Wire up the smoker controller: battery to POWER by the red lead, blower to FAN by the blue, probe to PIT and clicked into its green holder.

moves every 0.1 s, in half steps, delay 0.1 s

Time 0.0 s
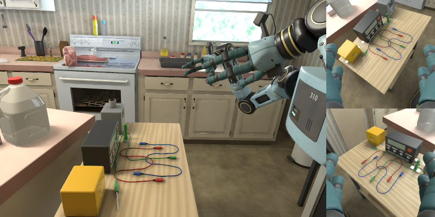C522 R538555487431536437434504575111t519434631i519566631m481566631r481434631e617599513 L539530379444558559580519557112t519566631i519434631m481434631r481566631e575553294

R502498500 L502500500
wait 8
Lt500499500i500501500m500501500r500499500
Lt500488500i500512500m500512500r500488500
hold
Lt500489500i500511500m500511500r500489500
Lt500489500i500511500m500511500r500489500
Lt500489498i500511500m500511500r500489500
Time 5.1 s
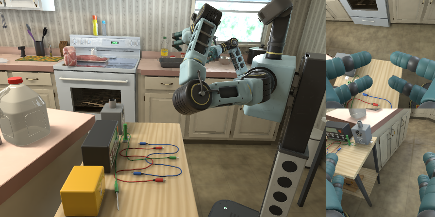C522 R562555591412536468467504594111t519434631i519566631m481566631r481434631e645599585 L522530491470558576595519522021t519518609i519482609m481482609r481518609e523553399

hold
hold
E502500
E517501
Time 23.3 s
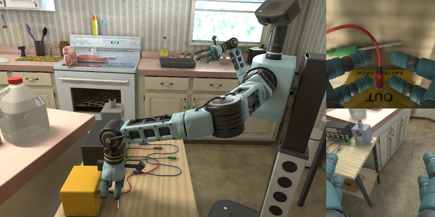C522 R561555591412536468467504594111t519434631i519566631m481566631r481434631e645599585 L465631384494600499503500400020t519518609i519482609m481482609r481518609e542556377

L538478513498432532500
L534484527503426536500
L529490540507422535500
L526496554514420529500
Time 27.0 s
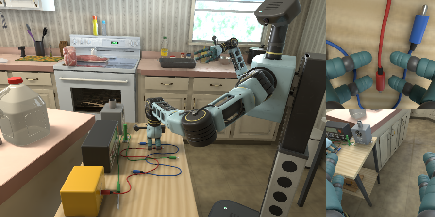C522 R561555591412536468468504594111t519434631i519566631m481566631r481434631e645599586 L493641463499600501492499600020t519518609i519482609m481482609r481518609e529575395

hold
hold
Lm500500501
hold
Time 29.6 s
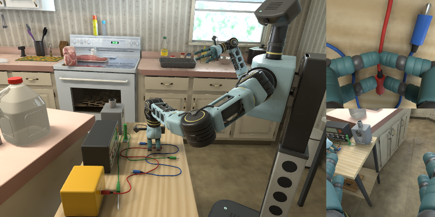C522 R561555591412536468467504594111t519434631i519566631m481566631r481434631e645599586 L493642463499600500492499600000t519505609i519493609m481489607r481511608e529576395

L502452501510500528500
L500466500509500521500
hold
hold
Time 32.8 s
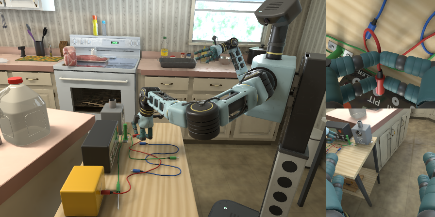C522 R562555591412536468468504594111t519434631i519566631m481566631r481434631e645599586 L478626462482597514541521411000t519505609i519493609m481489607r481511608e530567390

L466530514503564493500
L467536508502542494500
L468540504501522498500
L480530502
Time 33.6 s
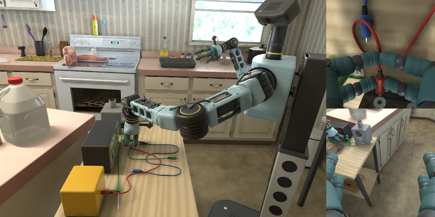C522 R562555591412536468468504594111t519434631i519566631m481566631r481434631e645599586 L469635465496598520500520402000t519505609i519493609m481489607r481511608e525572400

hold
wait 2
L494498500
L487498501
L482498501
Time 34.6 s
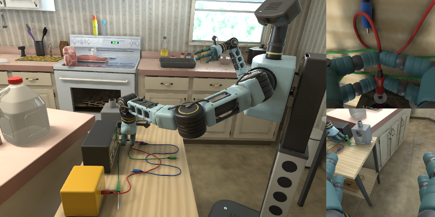C522 R562555591412536468468504594111t519434631i519566631m481566631r481434631e645599586 L465635466496598520501520402000t519505609i519493609m481489607r481511608e524573403

L487498499
L486498498
L481498499
L479500498
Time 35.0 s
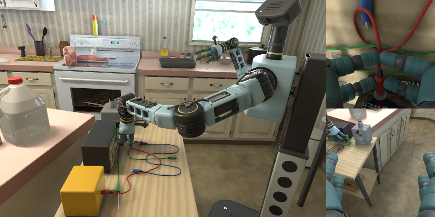C522 R562555591412535468467504594111t519434631i519566631m481566631r481434631e645599586 L464635466496598520500520402000t519505609i519493609m481489607r481511608e523573405

L475500498
hold
hold
L490500498
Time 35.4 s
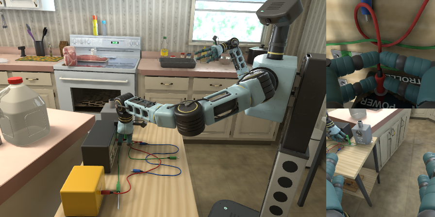C522 R562555591412535468467504594111t519434631i519566631m481566631r481434631e645599586 L462635466496598520500520402000t519505609i519493609m481489607r481510607e522573407

L494500498
hold
hold
hold
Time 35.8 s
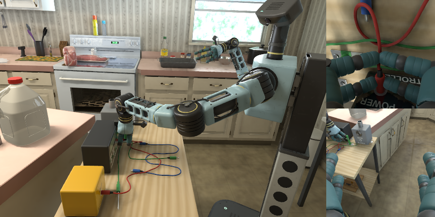C522 R562555591412535468467504594111t519434631i519566631m481566631r481434631e645599586 L462634466496598520500520402000t519505609i519493609m481489607r481510607e523573406

hold
L496500498501500498500t500492493i500514489m500511492r500489492
L499500497t500500496i500505494m500505496r500495496
Lt500509500i500494499m500497501r500503501
Lt500512500i500490500m500494502r500506502
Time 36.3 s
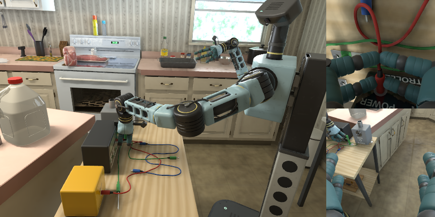C522 R562555591412536468467504594111t519434631i519566631m481566631r481434631e645599586 L462634466496598520501521402000t519506608i519493608m481488607r481511608e523573406

Lt500512502i500488502m500494502r500507502
L503500499t500506501i500492502m500495502
L505496498i500497500m500498500r500503500
L507490499r500501500
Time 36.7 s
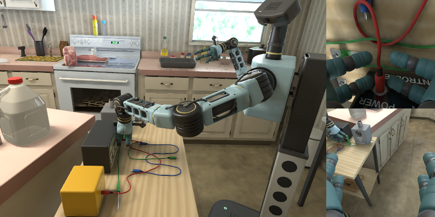C522 R561555591412536468468504594111t519434631i519566631m481566631r481434631e645599586 L461635465496598521501521402019t519518609i519482609m481483609r481517609e523573406

L510480496i500501500m500501500r500499500
L515472495499500502500r500499500
L529468492495498513500
L548468494490498524500
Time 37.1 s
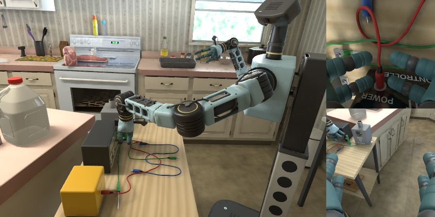C522 R562555591412536468467504594111t519434631i519566631m481566631r481434631e645599586 L463631465495598520501520402019t519518609i519483609m481483609r481517609e523572404

L572478499487498531500
L589490510488498530500
L598510525490500520500
L596526535
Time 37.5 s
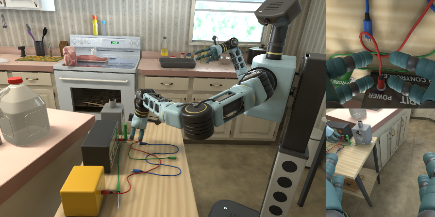C522 R562555591412536468467504594111t519434631i519566631m481566631r481434631e645599586 L475628465478597513499513401018t519518609i519483609m481483609r481517609e528569394

L575542533495502502500e499514508
L548544526e493514517
L523532514496500498500
hold
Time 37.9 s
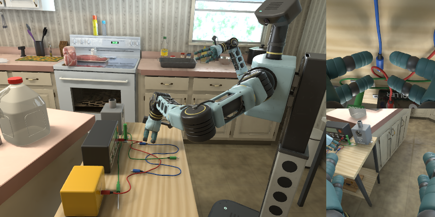C522 R562555591412536468467504594111t519434631i519566631m481566631r481434631e645599586 L487635471475596510498510400018t519518609i519483609m481483609r481517609e528571394

hold
hold
hold
L496510498495500485500
L494522500489500469500
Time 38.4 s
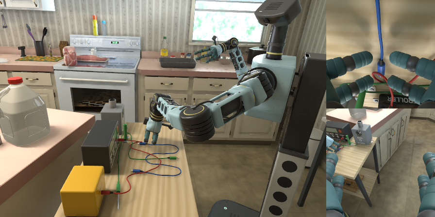C522 R562555591412536468467504594111t519434631i519566631m481566631r481434631e645599586 L487636471476597509498509400018t519518609i519483609m481483609r481517609e528572395

L493528501485500462500
L495528502487500464500
L500526500492500477500
L503522499
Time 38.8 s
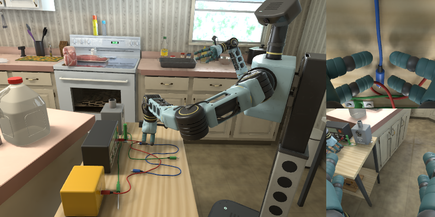C522 R561555591412536468468504595111t519434631i519566631m481566631r481434631e645599586 L486641471495600502499502400018t519518609i519483609m481483609r481517609e524575403

L503514497
hold
L501508498
Lm500499500
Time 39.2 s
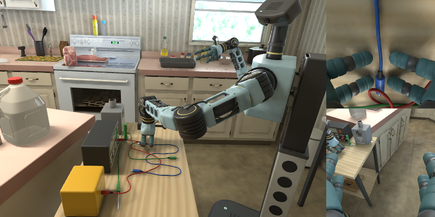C522 R562555591412535468467504594111t519434631i519566631m481566631r481434631e645599586 L487643471500600500500500400018t519517609i519483609m481483609r481517609e524576405

Lt500500501i500499501
Lt500495501i500504501m500504501r500496501
L503508499500500500500
Li500504501r500496501
Lt500495500i500505500m500505500r500495500
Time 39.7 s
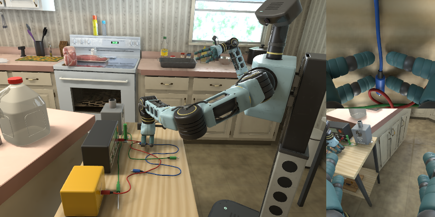C522 R562555591412536468467504594111t519434631i519566631m481566631r481434631e645599586 L487643471500600500500500400010t519513609i519486609m481486609r481514609e524576405

L501508498t500495500i500505500m500499500r500501500
Lm500499500r500501500
Lt500496500i500504500
Lt500496501i500504501
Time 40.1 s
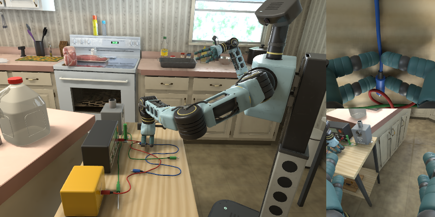C522 R562555591412535468467504594111t519434631i519566631m481566631r481434631e645599586 L487643471500600500500500400000t519507608i519491608m481487608r481513608e524576405

Lt500496501i500504501
Lt500496501i500504501
Lt500499501
Lt500498498i500504497m500503498r500497498
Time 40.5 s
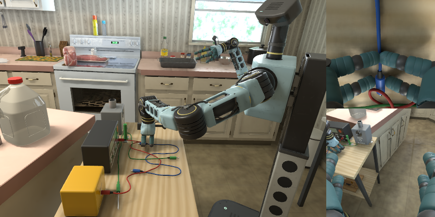C522 R562555591412535468467504594111t519434631i519566631m481566631r481434631e645599586 L487643471500600500500500400000t519505609i519492609m481486609r481514609e524576405

Lt500494495i500509493m500510494r500491494
Lt500491492i500514488m500515490r500486490
Lt500490492i500515488m500514490r500486490
hold
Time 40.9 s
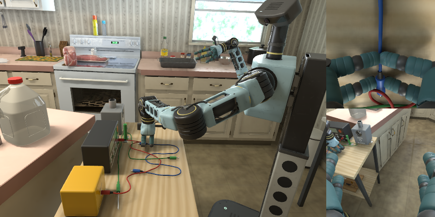C522 R562555591412536468467504594111t519434631i519566631m481566631r481434631e645599586 L487643471501600500500500400000t519505608i519493608m481489607r481511607e524576405

hold
L501502498
L503498497
L518498499
L533498498
L546498497
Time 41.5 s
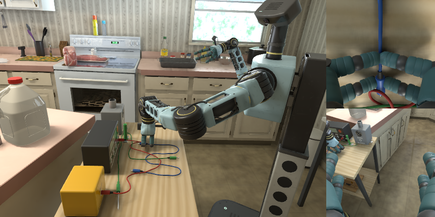C522 R561555591412536468467504594111t519434631i519566631m481566631r481434631e645599586 L487643471500600500500500400000t519505608i519493608m481489607r481511607e524576405

L548496498
L535490499
L515484500500500500500
L504478500503500508500
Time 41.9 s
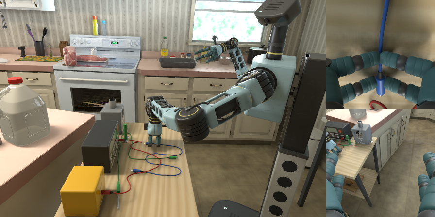C522 R562555591412536468467504594111t519434631i519566631m481566631r481434631e645599586 L495642471500600500500500400000t519505609i519493608m481489607r481511607e525575402

L500476500507500516500
L500470500511500526500
L498468499512500529500
L500474500511500522500
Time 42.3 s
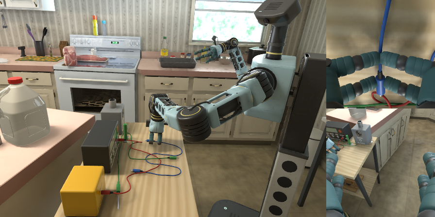C522 R562555591412536468467504594111t519434631i519566631m481566631r481434631e645599586 L495638471491600503500503400000t519505609i519493608m481489607r481511607e527573398

hold
hold
hold
hold
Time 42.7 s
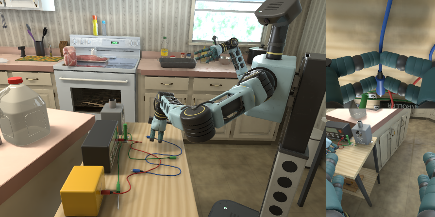C522 R562555591412536468467504594111t519434631i519566631m481566631r481434631e645599586 L494635471482598508499508400000t519505609i519493608m481489607r481511607e528572395

hold
hold
L502500496499500502500
hold
hold
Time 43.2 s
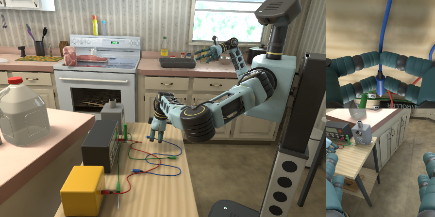C522 R562555591412536468467504594111t519434631i519566631m481566631r481434631e645599586 L494635471482598508499508400000t519505609i519493608m481489607r481511607e528572395

hold
L498472504503500503500
L492448514507500509500
L474446543510502517500
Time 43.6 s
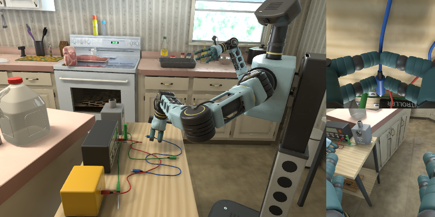C522 R562555591412536468467504594111t519434631i519566631m481566631r481434631e645599586 L494633472480598508499508400000t519505609i519493608m481489607r481511607e528571395

L455464574512502522500
L438484598512502518500e465522574
L434496609511502509500e462520593
L432498613510504496500e465520607
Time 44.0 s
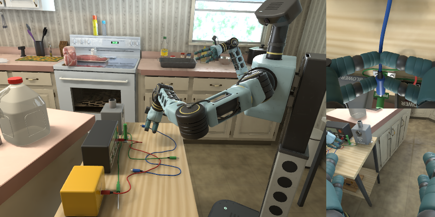C522 R562555591412536468468504595111t519434631i519566631m481566631r481434631e645599586 L485627485471594515497515401000t519505609i519493608m481489607r481511607e525573401

L436498610512504481500e469516617
L441508592512506466500
L448520569513506458500
L455538542512506466500
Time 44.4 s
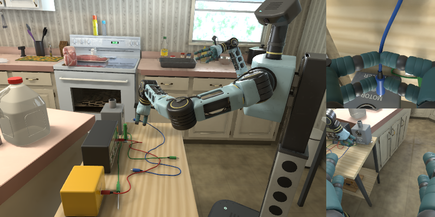C522 R562555591412536468468504595111t519434631i519566631m481566631r481434631e645599585 L474628503484596521497521402000t519505609i519493608m481489607r481511607e519575421

L464546520508504480500
L476536505
hold
hold
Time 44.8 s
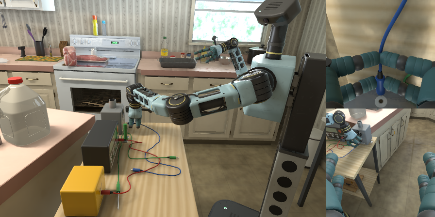C522 R562555591412536468468504595111t519434631i519566631m481566631r481434631e645599585 L468635507498597526498526403000t519505609i519493608m481489607r481511607e519577434

hold
hold
L496500500501498503500
L489500500
L485498500
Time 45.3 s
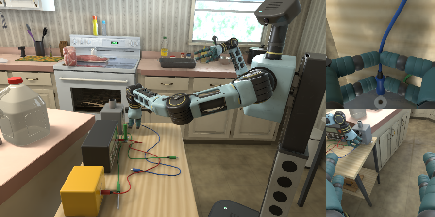C522 R562555591412536468467504594111t519434631i519566631m481566631r481434631e645599585 L468635507497597526498526403000t519505609i519493608m481489607r481511607e519577434

L484498498499500502500
L486498498
L488498497
L488498497
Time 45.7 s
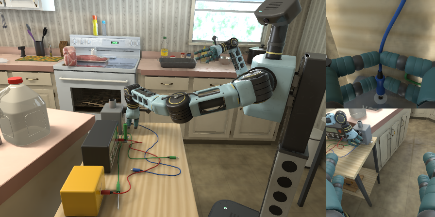C522 R562555591412536468468504594111t519434631i519566631m481566631r481434631e645599585 L465635507496597526498526403000t519505609i519493608m481489607r481511607e519577436

L488498497
L486498498
L482500497
L477500497
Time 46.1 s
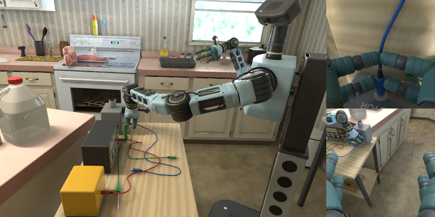C522 R562555591412535468468504594111t519434631i519566631m481566631r481434631e645599585 L463635508496597526497525403000t519505609i519493609m481489607r481511607e519576439

L476500495
L478500495
hold
L491500496
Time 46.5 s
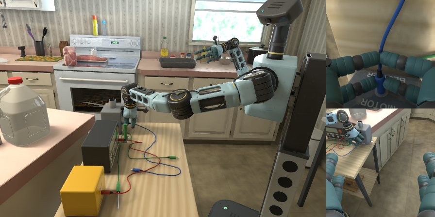C522 R563555591412535468467504594111t519434631i519566631m481566631r481434631e645599586 L461635508495597526497525403000t519505609i519493609m481489607r481511607e519575441

L495500496
hold
hold
hold
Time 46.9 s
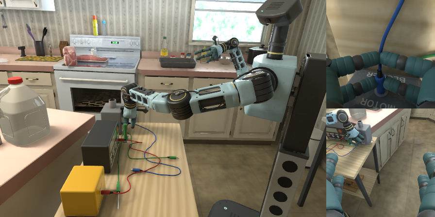C522 R562555591412535468467504594111t519434631i519566631m481566631r481434631e645599586 L461635508495597526498526403000t519505609i519493609m481489607r481511607e519575441

hold
L497500497t500492493i500512489m500511492r500489492
L500500496t500500497i500504495m500504497r500496497
Lt500509500i500493500m500496501r500504501
Lt500512501i500489501m500493502r500507502
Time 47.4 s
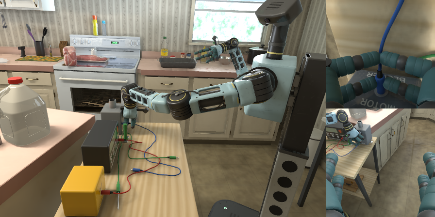C522 R562555591412535468467504594111t519434631i519566631m481566631r481434631e645599586 L461635508495597526498526403000t519506608i519493608m481489607r481511607e518576440

Lt500512502i500488502m500493502r500508502
Lt500506501i500492501m500494502
L505496498i500497500m500498501r500503501
L508490497r500500501
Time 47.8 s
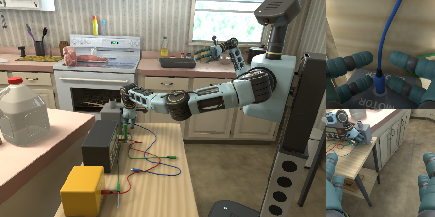C522 R561555591412536468467504594111t519434631i519566631m481566631r481434631e645599585 L461635507496597526498526403019t519518609i519483609m481482609r481518609e518576440

L509480493m500501500r500499500
L515472491499498502500
L534464490497484507500
L555460486497468514500
